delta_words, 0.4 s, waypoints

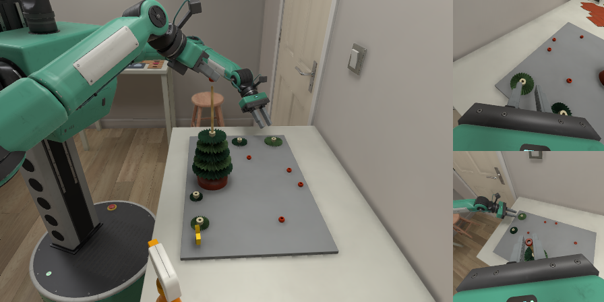R -33 234 715, 62 65 45, 59 0 -81, 17. L 162 512 985, 44 64 -62, -81 0 -58, 28. Base. Camera 591, 1 55 84, 100 -2 0

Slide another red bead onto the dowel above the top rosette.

R right 1 down 1 away 1 tipaway 0 close 1 L right 9 down 6 away 11 ccw 1 B500500500
